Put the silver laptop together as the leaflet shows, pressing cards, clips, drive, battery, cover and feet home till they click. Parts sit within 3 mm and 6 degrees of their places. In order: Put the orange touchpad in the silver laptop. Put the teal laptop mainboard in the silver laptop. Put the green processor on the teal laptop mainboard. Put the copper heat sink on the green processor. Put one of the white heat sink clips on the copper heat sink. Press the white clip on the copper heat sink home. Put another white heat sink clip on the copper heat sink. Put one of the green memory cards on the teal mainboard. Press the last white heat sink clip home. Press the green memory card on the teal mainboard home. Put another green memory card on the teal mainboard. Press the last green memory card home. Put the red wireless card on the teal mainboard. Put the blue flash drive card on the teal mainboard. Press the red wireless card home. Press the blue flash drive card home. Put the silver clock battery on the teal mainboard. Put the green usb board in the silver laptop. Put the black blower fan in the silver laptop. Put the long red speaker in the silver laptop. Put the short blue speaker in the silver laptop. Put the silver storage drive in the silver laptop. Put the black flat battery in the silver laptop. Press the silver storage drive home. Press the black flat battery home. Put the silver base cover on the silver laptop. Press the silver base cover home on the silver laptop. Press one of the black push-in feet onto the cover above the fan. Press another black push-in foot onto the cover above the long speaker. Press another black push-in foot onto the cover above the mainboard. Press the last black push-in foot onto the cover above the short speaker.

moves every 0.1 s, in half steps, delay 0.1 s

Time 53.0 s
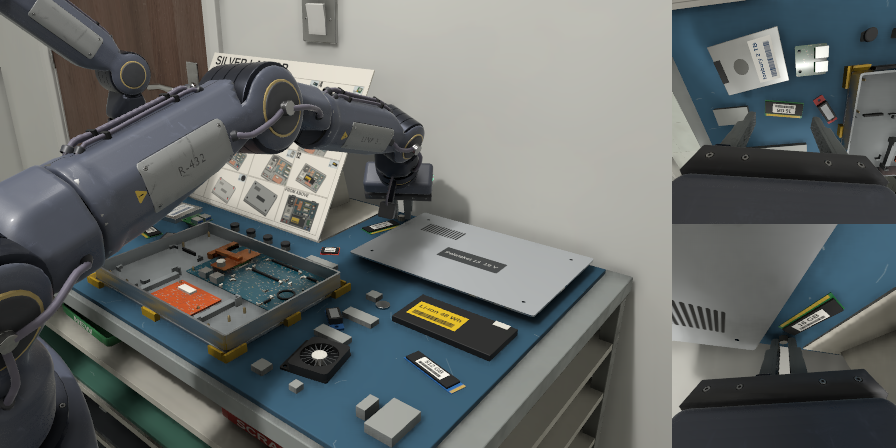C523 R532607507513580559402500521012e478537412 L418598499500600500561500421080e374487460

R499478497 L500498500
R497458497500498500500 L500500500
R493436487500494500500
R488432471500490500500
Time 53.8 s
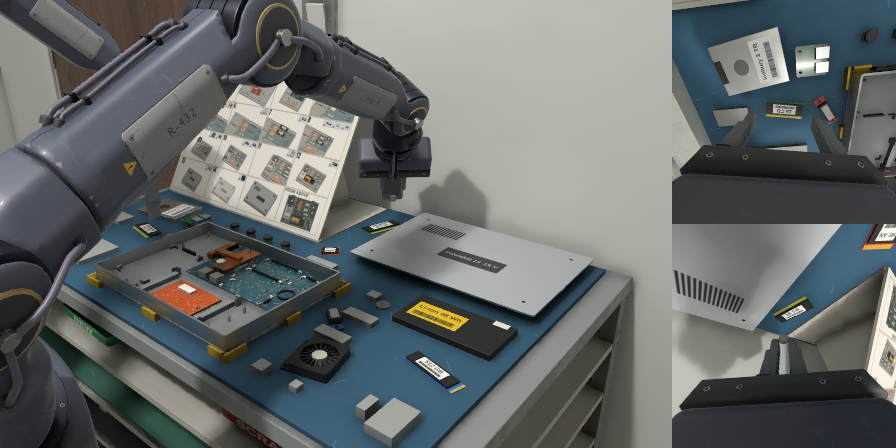C523 R524593495502580560400501501012e479517404 L418599499500600500561500421080e374487460

R382500409499444502500
R374502419497444501500
R366508427497442501500
R365514437499444502500
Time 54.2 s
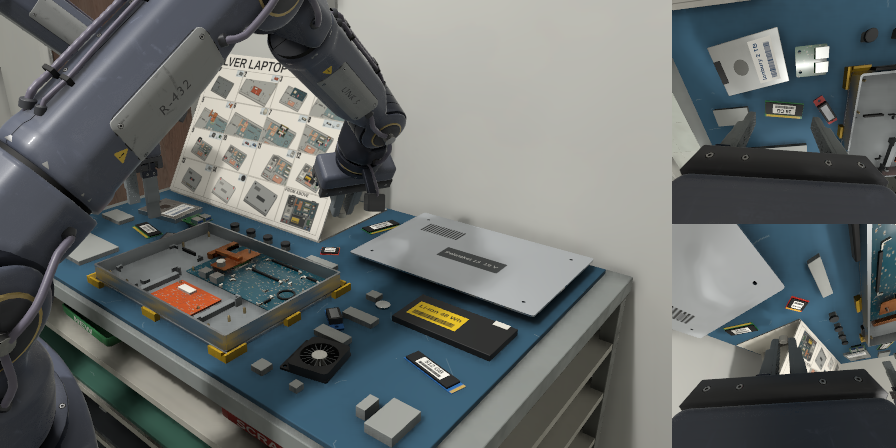C523 R503593479482580557405501468012e482502389 L418599499500600500561500421080e374488460

R367518444499446502500
R371522449498448499500
R397520461498458499500
R434512477500472500500
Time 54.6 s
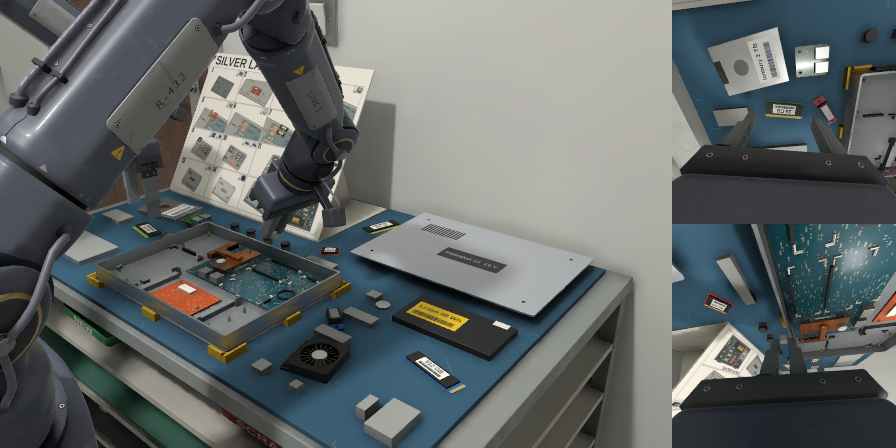C523 R473597467460580544427501432012e482498384 L418599499500600500561500421080e374488460

R466506489499486502500
R487502494
R497500497
R499500497500500500500
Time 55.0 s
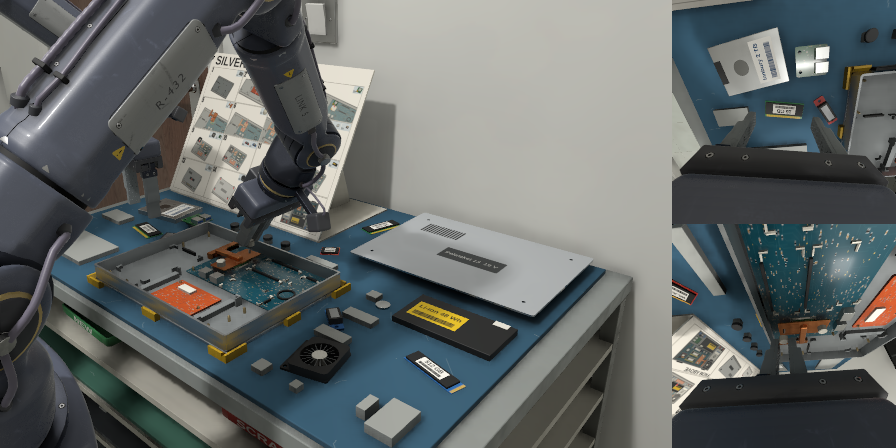C523 R467599465456580540433500426012e481498385 L418599499500600500561500421080e374488460

hold
R501498498
R501498498
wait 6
R499504497 L501508498
R496508499 L501520498
R496512499 L498528499
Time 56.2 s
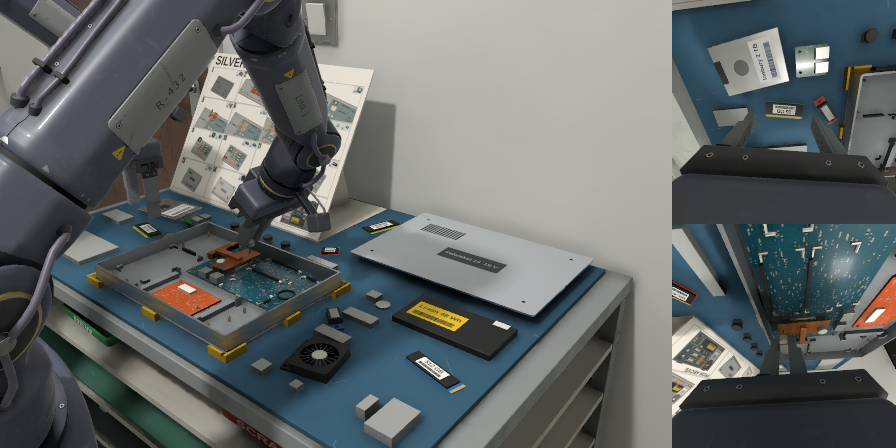C523 R467599465456580540433500426012e481498385 L418599499500600500561500421080e374488461

R498512499 L498530499
R499510497502500501500 L499528497
R499506497 L499524497
L499518497
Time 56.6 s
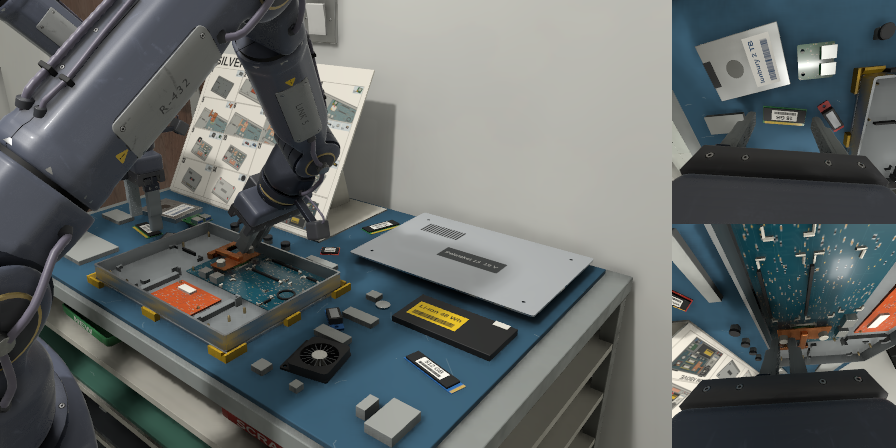C523 R467601465456580540433500426012e482499386 L418605500500600500561500421080e377490463

L500510500
hold
hold
hold
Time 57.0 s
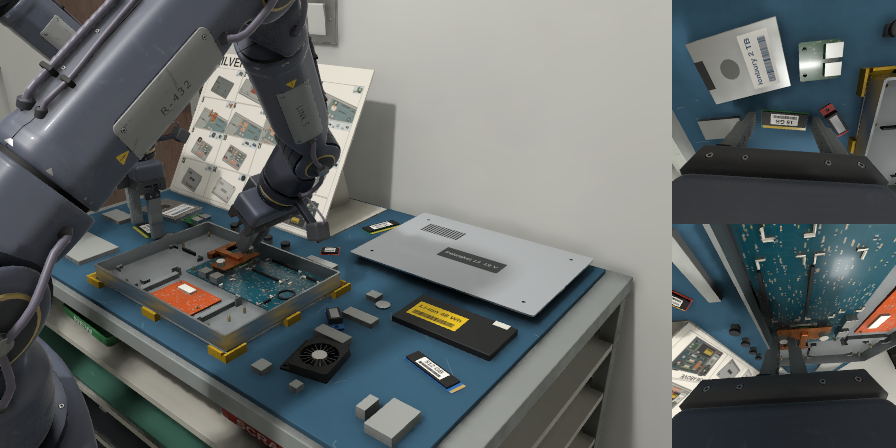C523 R467601465455579541433501426012e482499386 L418608500500600500561500421080e378492464

R499502497498500499506 L499498497500500500482
R499500497
hold
R499498497
R499492497
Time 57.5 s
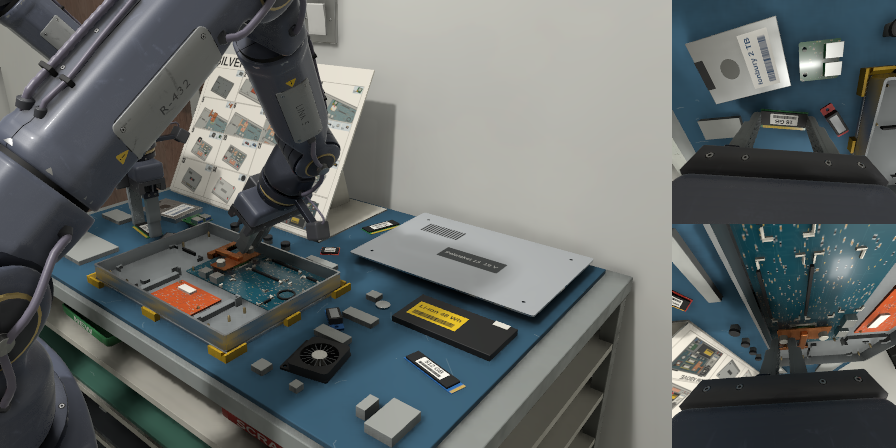C523 R467602465455580541433500426017e482499386 L418608499500600500561500421065e378492464

R499484497
R501482498 L501498498500500500495
R501484498
R501490498499500497500
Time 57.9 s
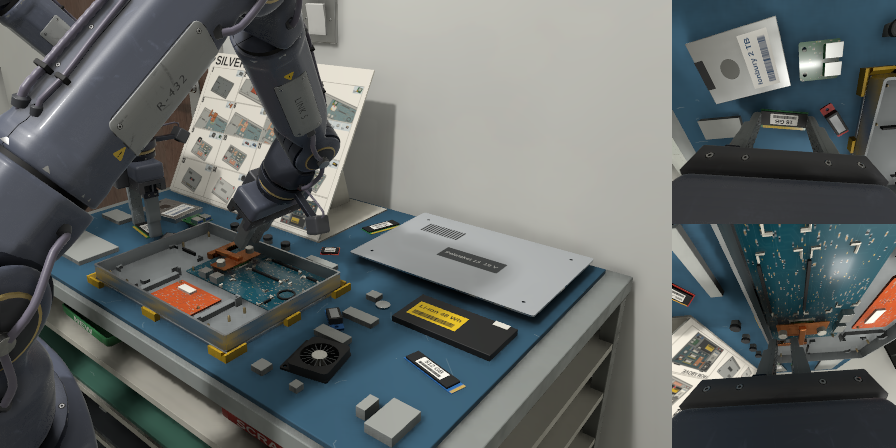C523 R467599465455580541433500426018e481498385 L418608499500600500561500421065e378492464

R499496497494500492500
R499502497483500482500
R499504497472500470500
R501506496464500460500
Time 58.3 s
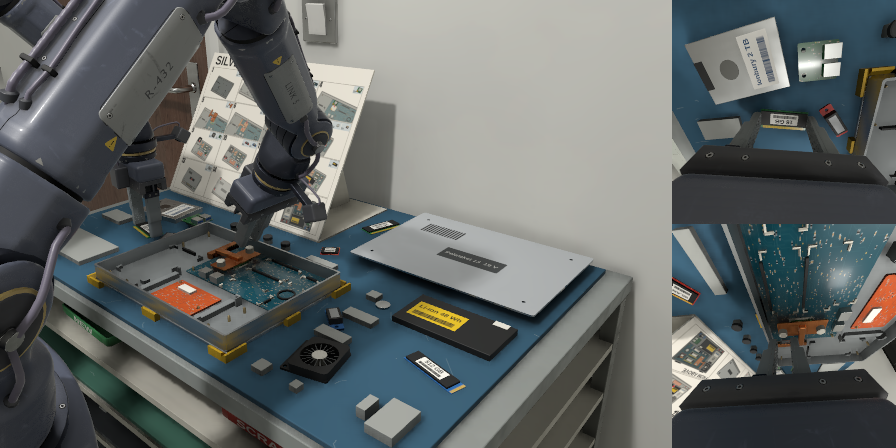C523 R467599465462586534433500426018e476496387 L418608499500600500561500421064e378492464

R504504495461500456500
R504502495463500457500
R504502495466500460500
R503500497477500472500
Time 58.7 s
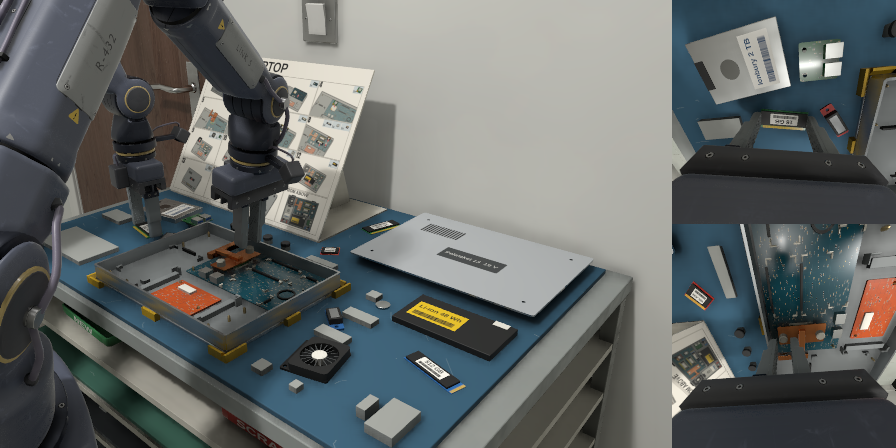C523 R467600464486598512433500426018e455493398 L418608500500600500561500421064e378492464

R503498497486500483482
hold
hold
hold
